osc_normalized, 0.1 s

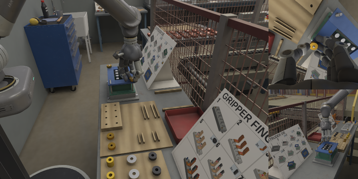R 612 36 993, 0 0 -100, -33 94 0, 23, tips 0 -22 175, 30 16 175, 0 24 178, -30 15 175. Base. Camera 341 -744 1427, 29 80 -53, 93 -36 -4

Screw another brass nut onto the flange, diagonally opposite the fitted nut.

[0.000, -0.003, 0.000, 0.001, 0.001, -0.323, 0.89, 0.000, 0.000, 0.000, 0.000, 0.000, 0.000, 0.000, 0.000, 0.000, 0.000, 0.000, 0.000, 0.000, 0.000, 0.000]
